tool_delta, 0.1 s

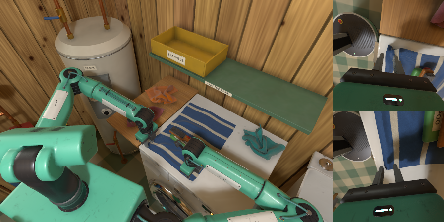R 86 851 368, 1 100 0, 65 0 76, 28. L -117 852 533, 0 100 1, 65 -1 76, 28. Base. Camera 899, -2 75 66, 100 3 0

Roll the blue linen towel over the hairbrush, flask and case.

R499498510500500500500 L499502506500500500500 B500500500
